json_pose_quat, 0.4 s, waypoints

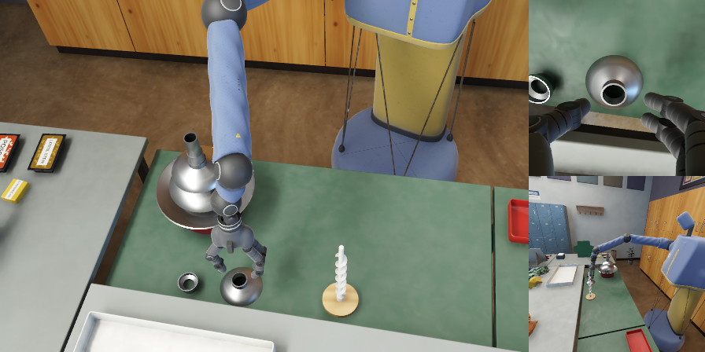R 1059 -61 103, 17 9 -98, -42 91 1, 70, tips 0 -47 177, 15 45 178, -15 45 178. Base. Camera 1595 496 1560, -46 -36 -81, -50 86 -10
{"arm": {"position": [1.059, -0.061, 0.103], "rotation": [0.091, -0.215, 0.972, 0.026], "gripper": 0.070, "thumb": [0.000, -0.047, 0.177], "index": [0.015, 0.045, 0.178], "middle": [-0.015, 0.045, 0.178]}, "base": [0.000, 0.000, 0.000]}

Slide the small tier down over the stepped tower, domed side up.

{"arm": {"position": [1.066, -0.063, 0.087], "rotation": [0.098, -0.215, 0.972, 0.023], "index": [0.015, 0.046, 0.178], "middle": [-0.015, 0.046, 0.178]}}
